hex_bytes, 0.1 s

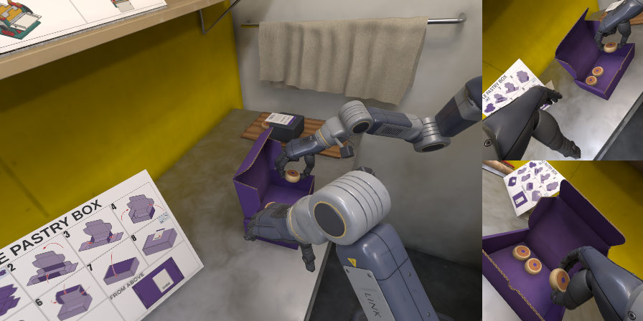R 88 530 598, -23 97 4, -97 -24 10, 43, tips 15 15 124, 23 73 125, 6 73 125, -10 42 59, -22 40 53. L 29 446 300, 0 100 0, 67 0 -74, 96, tips 15 12 123, 21 -106 124, 4 -106 125, -13 -107 122, -28 -104 102. Base. Camera 640, -7 61 79, 99 12 0

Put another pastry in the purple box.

7F58568A27987EC884B2E800800800800800800800800800800800800800800800800800800800800800000800800800800800800800800800800800800800800800800800800
